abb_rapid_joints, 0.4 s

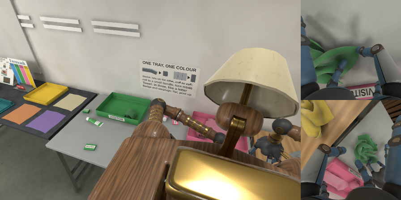R joints 73 91 -90 138 90 -90 -25, 469 -300 1010, 0 0 -100, 0 100 0, 44, tips 0 -32 179, 143 0 161, 0 31 178, -146 0 157. L joints 20 81 -109 119 72 -78 43, 461 -52 825, 0 0 -100, -51 86 0, 44, tips 0 32 179, 146 0 158, 0 -32 179, -146 0 157. Torso joints 313. Base. Camera -325 87 1908, 75 28 -60, 35 -94 -1
T_ROB_R: MoveAbsJ [72.6,90.6,-89.7,137.9,90.3,-89.9,-24.6], vmax, fine, tool0;
T_ROB_R: g_MoveTo 43.7;
T_ROB_R: Set_thumb [0.0,-32.2,178.9];
T_ROB_R: Set_index [142.6,-0.1,160.7];
T_ROB_R: Set_middle [0.1,31.1,178.4];
T_ROB_R: Set_ring [-146.5,0.2,157.1];
T_ROB_L: MoveAbsJ [19.5,80.9,-109.1,119.0,72.1,-78.0,43.3], vmax, fine, tool0;
T_ROB_L: g_MoveTo 43.9;
T_ROB_L: Set_thumb [0.0,31.8,179.1];
T_ROB_L: Set_index [146.1,0.1,157.5];
T_ROB_L: Set_middle [0.0,-31.7,178.7];
T_ROB_L: Set_ring [-146.0,-0.2,157.5];
Set_torso [313.4];
Set_base [0.0,0.0,0.0];

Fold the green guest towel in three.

T_ROB_R: g_MoveTo 43.9;
T_ROB_R: Set_thumb [0.0,-32.6,178.8];
T_ROB_R: Set_index [147.1,-0.1,156.3];
T_ROB_R: Set_middle [0.1,31.5,178.4];
T_ROB_R: Set_ring [-146.8,0.2,157.1];
T_ROB_L: MoveAbsJ [19.5,80.5,-109.4,118.8,71.6,-77.8,43.3], vmax, fine, tool0;
T_ROB_L: g_MoveTo 44.1;
T_ROB_L: Set_index [146.6,0.1,157.5];
T_ROB_L: Set_middle [0.0,-32.1,178.9];
T_ROB_L: Set_ring [-146.1,-0.2,157.4];
Set_base [0.0,0.1,0.0];
